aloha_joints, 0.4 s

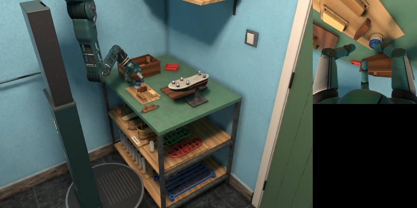R joints -44 -2 103 -45 -98 -54, 408 167 94, 46 15 -87, -20 98 7, 54, tips 0 -35 152, 31 18 153, -30 17 152. Torso joints 811. Base. Camera -256 -1260 913, 40 73 -55, 86 -51 -5
[-0.771, -0.031, 1.797, -0.791, -1.717, -0.942, 0.37, 0.000, -0.035, 0.152, 0.031, 0.018, 0.153, -0.030, 0.017, 0.152, 0.811, 0.000, 0.000, 0.000]

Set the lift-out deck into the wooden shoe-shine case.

[-0.755, 0.051, 1.698, -0.784, -1.948, -0.920, 0.37, 0.000, -0.035, 0.152, 0.030, 0.017, 0.153, -0.030, 0.017, 0.152, 0.811, 0.000, 0.000, 0.000]
